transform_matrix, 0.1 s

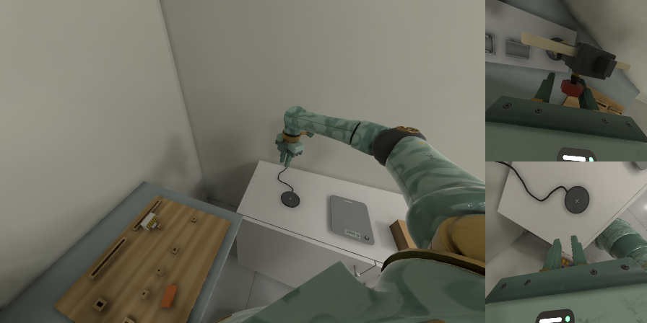R 510 -422 1049, 1 0 -100, -100 -9 -1, 20. L 321 530 984, 39 5 -92, 86 -39 35, 43. Base. Camera 104 -35 1526, 68 -31 -67, -41 -91 0
right matrix: 0.088 -0.996 0.005 0.510 -0.996 -0.088 0.004 -0.422 -0.004 -0.006 -1.000 1.049; gripper: 0.020
left matrix: 0.336 0.855 0.394 0.321 0.921 -0.386 0.054 0.530 0.198 0.345 -0.917 0.984; gripper: 0.043
base: 0.000 0.000 0.000

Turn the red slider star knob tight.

right matrix: 0.088 -0.996 0.006 0.509 -0.996 -0.088 0.004 -0.421 -0.004 -0.006 -1.000 1.049
left matrix: 0.335 0.857 0.392 0.323 0.921 -0.385 0.055 0.530 0.198 0.343 -0.918 0.974
